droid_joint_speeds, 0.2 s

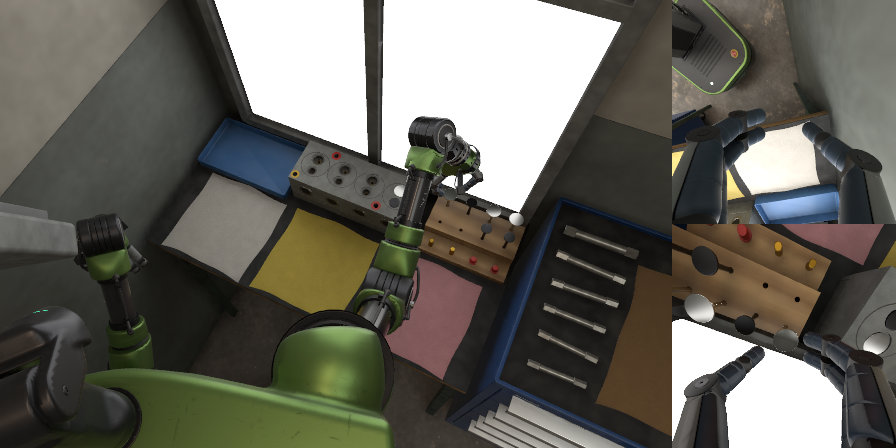R joints 23 32 86 -38 -99 -123, 585 -507 142, 0 -1 -100, 4 100 -1, 42, tips 0 -30 145, 12 29 147, -12 29 146. L joints 0 4 132 -25 -102 -153, 469 268 164, 0 0 -100, 76 64 0, 40, tips 0 29 146, 12 -28 147, -12 -28 147. Torso joints 598. Base. Camera -28 -263 1247, 44 4 -90, -6 -100 -7

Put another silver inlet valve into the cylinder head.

[0.00, -0.02, -0.03, 0.00, 0.04, 0.03, 0.67, 0.000, 0.000, 0.000, 0.000, 0.000, 0.000, 0.000, 0.000, 0.000, 0.00, 0.00, 0.00, 0.00, 0.00, 0.00, 0.68, 0.000, 0.000, 0.000, 0.000, 0.000, 0.000, 0.000, 0.000, 0.000, 0.000, 0.000, 0.000, 0.00]
